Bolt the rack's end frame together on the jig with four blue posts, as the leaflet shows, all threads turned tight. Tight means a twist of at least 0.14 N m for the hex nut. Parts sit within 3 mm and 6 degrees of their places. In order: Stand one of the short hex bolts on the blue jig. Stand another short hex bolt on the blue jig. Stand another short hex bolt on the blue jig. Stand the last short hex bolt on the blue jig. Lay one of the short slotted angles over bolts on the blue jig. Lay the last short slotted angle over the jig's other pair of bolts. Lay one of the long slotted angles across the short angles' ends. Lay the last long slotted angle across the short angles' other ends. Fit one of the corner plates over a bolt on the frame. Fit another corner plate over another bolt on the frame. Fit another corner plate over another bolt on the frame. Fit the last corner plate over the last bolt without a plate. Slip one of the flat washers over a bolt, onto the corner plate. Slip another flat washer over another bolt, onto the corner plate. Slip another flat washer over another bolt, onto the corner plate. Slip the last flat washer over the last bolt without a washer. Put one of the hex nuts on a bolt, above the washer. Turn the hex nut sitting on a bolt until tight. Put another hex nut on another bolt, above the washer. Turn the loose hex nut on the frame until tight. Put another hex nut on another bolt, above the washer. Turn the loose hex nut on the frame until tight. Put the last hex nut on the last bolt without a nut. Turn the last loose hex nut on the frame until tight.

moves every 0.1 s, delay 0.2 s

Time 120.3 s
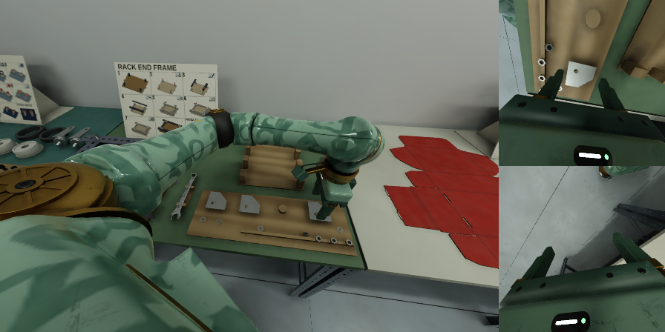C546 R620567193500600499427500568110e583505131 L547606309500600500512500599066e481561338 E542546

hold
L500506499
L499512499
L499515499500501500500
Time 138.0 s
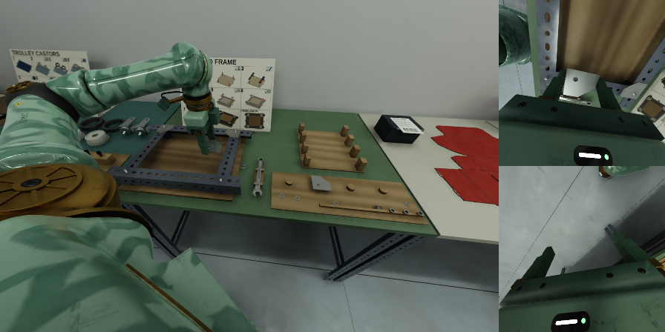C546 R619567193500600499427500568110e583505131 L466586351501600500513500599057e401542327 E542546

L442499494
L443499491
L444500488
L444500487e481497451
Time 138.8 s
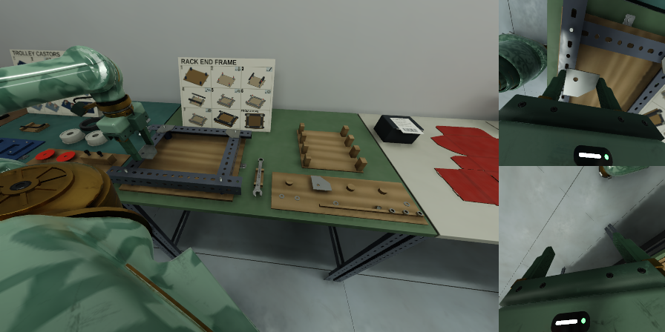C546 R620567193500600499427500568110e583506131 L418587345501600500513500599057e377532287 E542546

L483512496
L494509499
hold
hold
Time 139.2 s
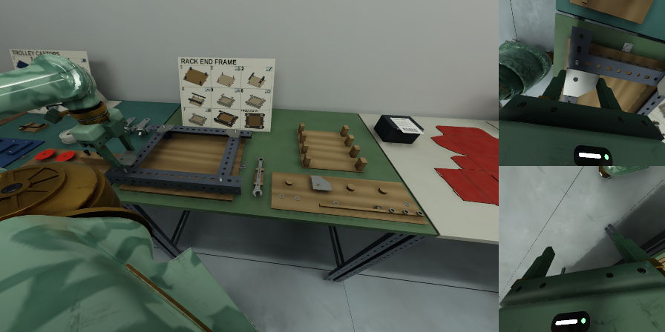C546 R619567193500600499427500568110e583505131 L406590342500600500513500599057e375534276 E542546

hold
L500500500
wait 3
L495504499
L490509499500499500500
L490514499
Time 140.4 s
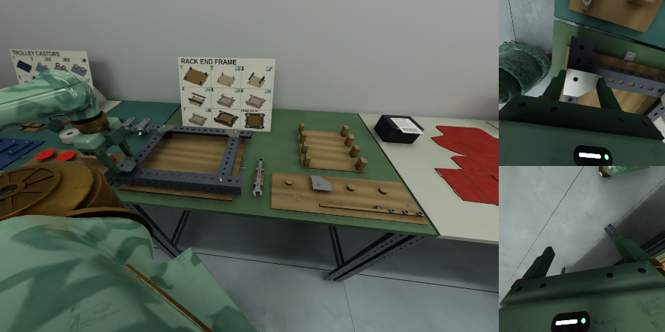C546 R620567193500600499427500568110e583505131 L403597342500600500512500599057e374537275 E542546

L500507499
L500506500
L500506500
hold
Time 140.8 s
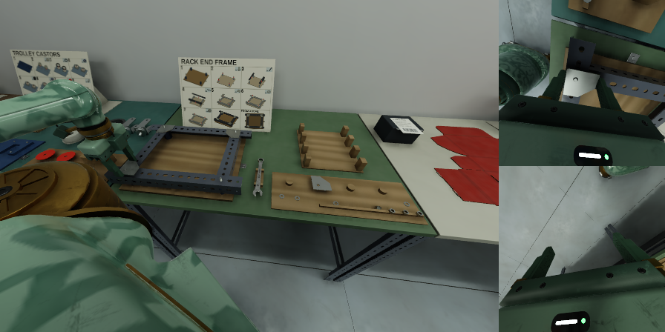C546 R620567193500600499427500568110e583506131 L403601342500600500512500599057e374540275 E542546

hold
L500501499500500500510
L500501499500500500509
L500499500
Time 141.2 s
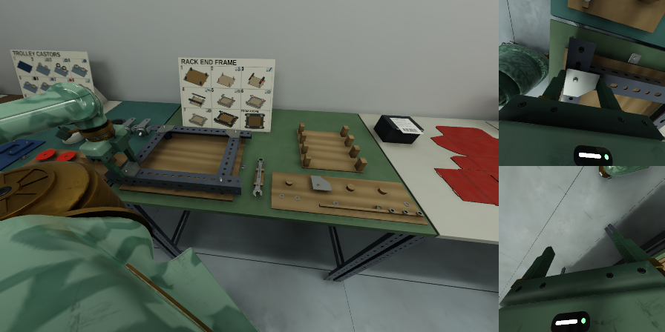C546 R620567193500600499427500568110e583506131 L403602342500600500512500599060e374541275 E542546

L501490500
L504480501
L516473504e502487510
L530472507e504487520
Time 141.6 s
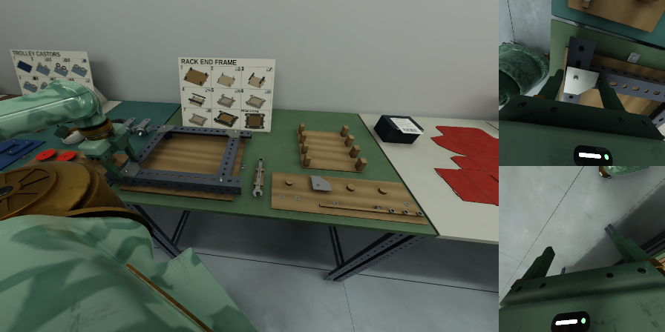C546 R620567193500600499427500568110e583506131 L403599342500600500512500599066e374540275 E542546

L543481510e506489530
L551492512e508492538
L555498513e512497545
L555499513e515500547
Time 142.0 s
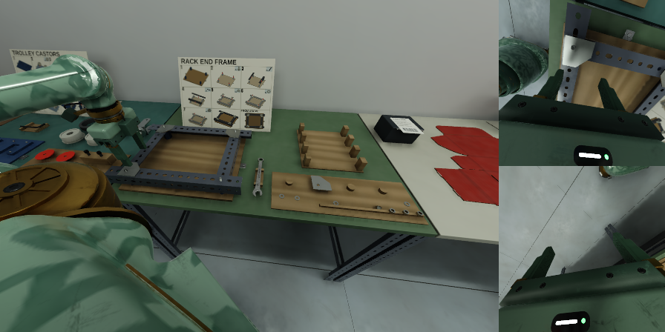C546 R619567193500600499427500568110e583505131 L417590345500600500512500599066e375534282 E542546

L555500513e519504548
L555500512e523507548
L555500510e527511547
L556499508e529515545
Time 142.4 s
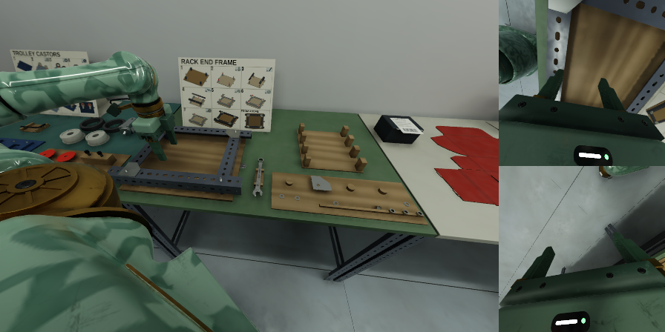C546 R620567193500600499427501568110e583505131 L440590350499600500512501599066e382534302 E542546

L556500505501500499500
L556499503
L555500501
L556500499
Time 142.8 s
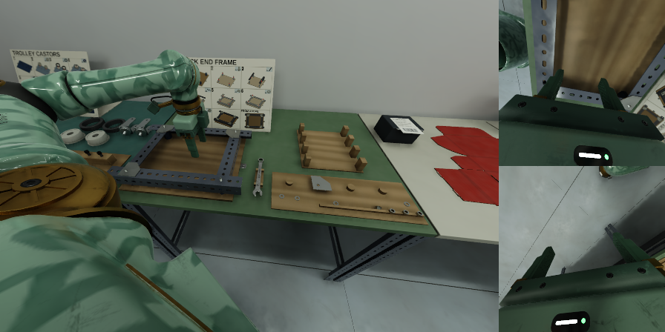C546 R620567193500600499427501568110e583505131 L463590353500600500512500599066e395540321 E542546

L556499496
L555499493
L555500491
L555500490
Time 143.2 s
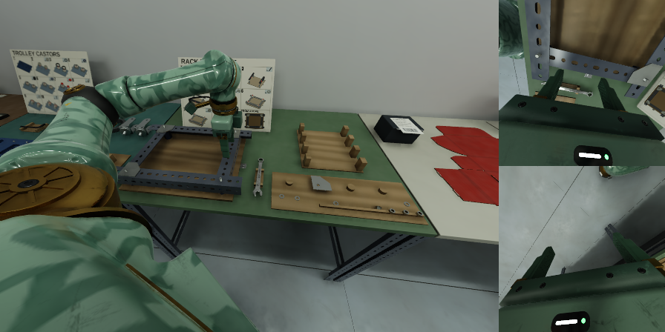C546 R620567193500600499427501568110e583505131 L487590352500600500512500599066e414547336 E542546

L554500489
L554499487
L554499486
L554500486
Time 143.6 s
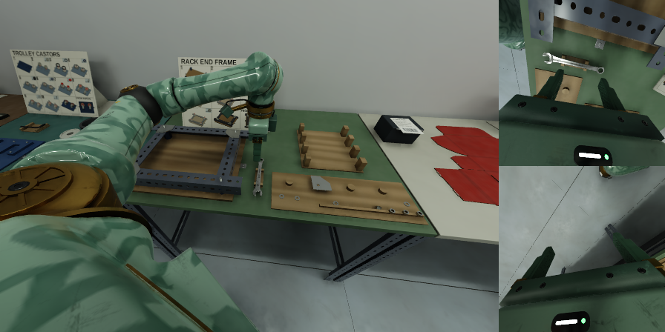C546 R620567193500600499427501568110e583505131 L509590347499600500512500599066e436550344 E542546

L554500487
L553500487
L553499487
L552501487
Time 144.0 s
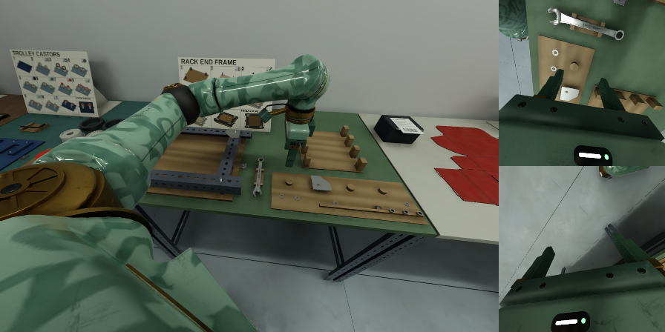C546 R620567193500600499427501568110e583505131 L532590341499600500512500599066e459550346 E542546

L546510489500500499500
L536520492
L520528496
L507531499e504525494
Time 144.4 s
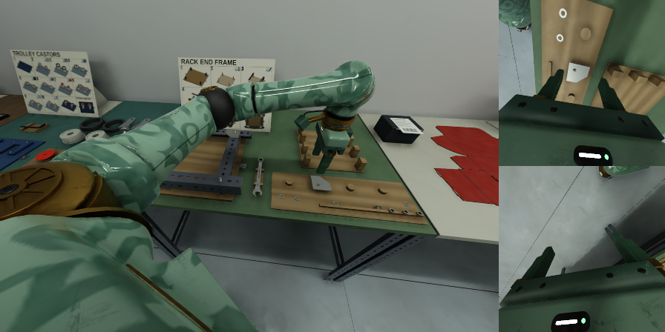C546 R620567193500600499427501568110e583505132 L553593336499600500512500599066e480549341 E542546

L500529501
L499522501
L499512500
L499504500
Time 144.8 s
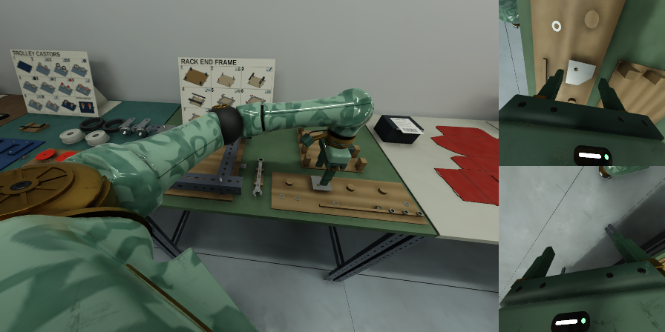C546 R620567193500600499427500568110e583506131 L556605335500600500512500599066e485558337 E542546

hold
hold
hold
L499508499
L499516498
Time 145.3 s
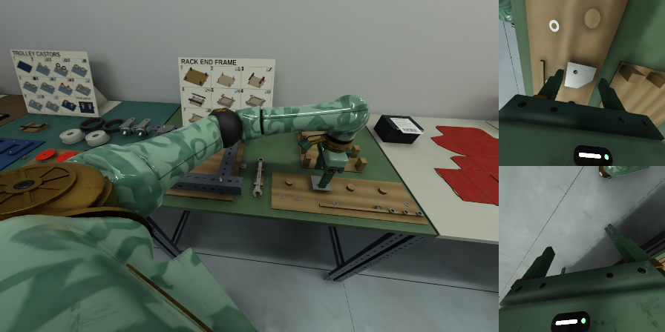C546 R620567193500600499427500568110e583506131 L556607335500600500512500599066e484560337 E542546

L499517499
L500512500
L500506500
L499502499
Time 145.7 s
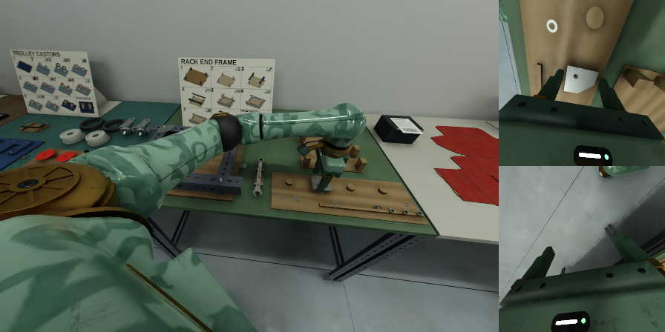C546 R620567193500600499427500568110e583506131 L556612335500600500512500599066e484563336 E542546

hold
hold
L500500500500501500486
hold
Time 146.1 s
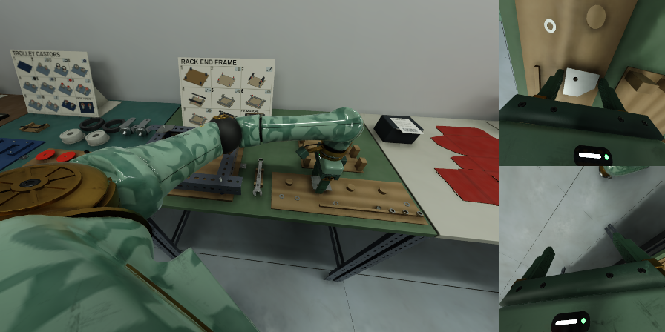C546 R620567193500600499427500568110e583506131 L556614335500600500512500599066e483564336 E542546

L500499500500500500500
hold
hold
hold
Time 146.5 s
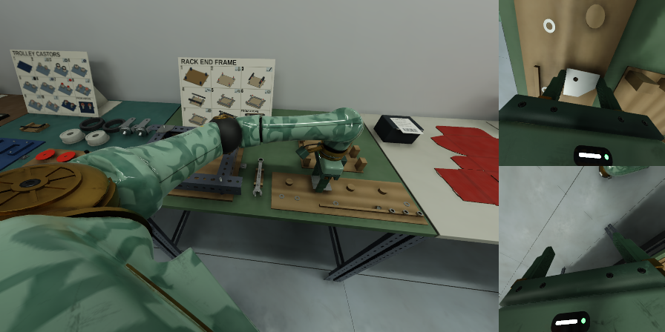C546 R620567193500600499427500568110e583506131 L556614335500600500513500599057e484564336 E542546

L500489499
L499477499
L499462500
L497452499500498500500
L486450499500492500500
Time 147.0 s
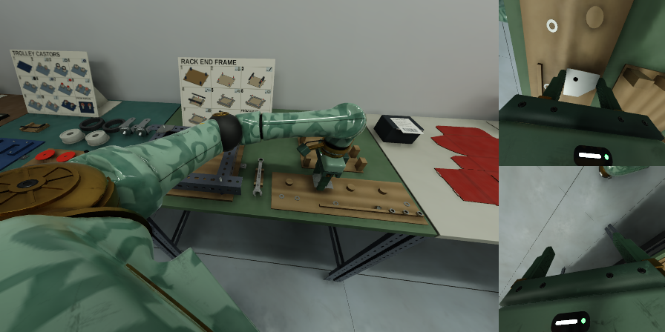C546 R620567193500600499427500568110e583506131 L556609335500600500513500599057e484562337 E542546

L472456498500484500500
L457472498499476500500
L447487498499471500500
L442497498499468501500e445490511
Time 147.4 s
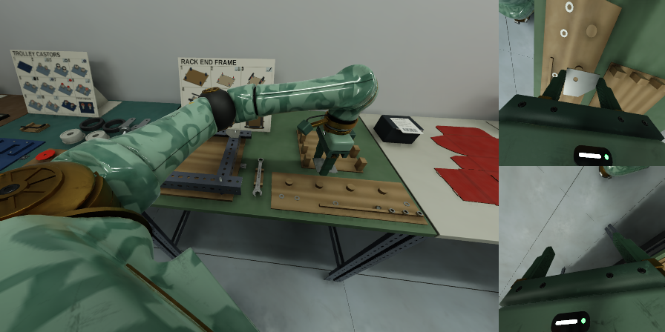C546 R620567193500600499427500568110e583506131 L550591335501600501501499600057e479548341 E542546

L441499497499467501500
L441500497498467501500
L442499497499467500500
L441500497499467500500
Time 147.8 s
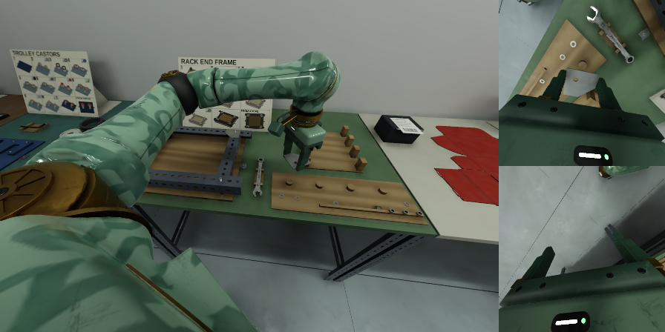C546 R620567193500600499427500568110e583506131 L528587334500600501458499591057e456543346 E542546

L441500497499467500500
L441500497499467501500
L441500497499467501500
L444500497499468500500
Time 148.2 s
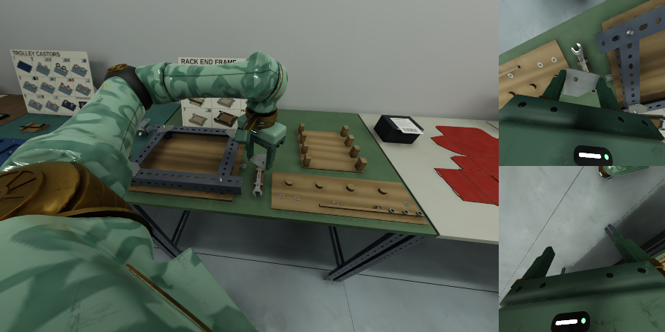C546 R620567193500600499427500568110e583506131 L504587333501600501422500562057e432540343 E542546

L449502497499471500500
L464508498500480501500
L481512499500489501500
L493509500
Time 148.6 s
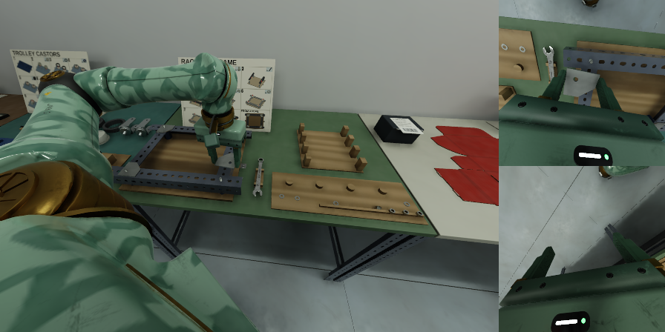C546 R620567193500600499427500568110e583506131 L481587333501600500402501522057e408540333 E542546

L497503500
hold
hold
hold
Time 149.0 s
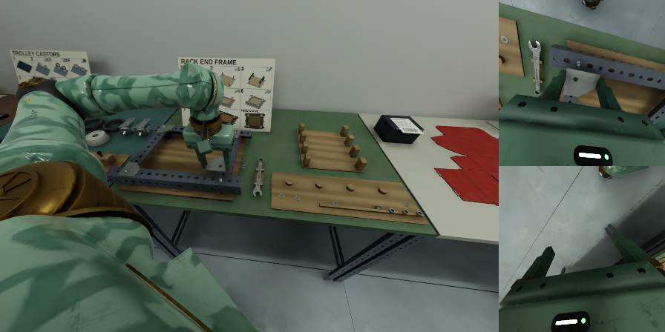C546 R620567193500600499427500568110e583506131 L476591332500600500401500512057e403542329 E542546

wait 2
L500504495
L499509491500499500500
L499514491
L499515494
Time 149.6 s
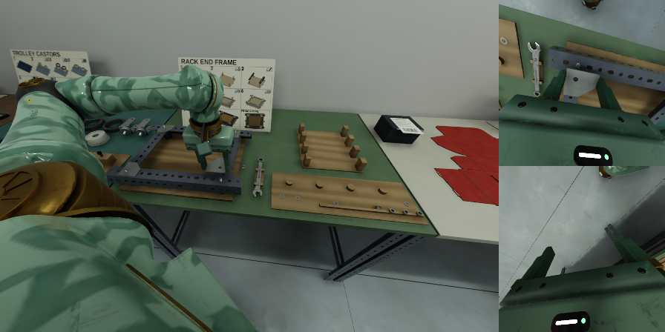C546 R620567193500600499427500568110e583506131 L476592331500600500401500512057e403542329 E542546

L499514497
L499511499
L500508500
L500506500
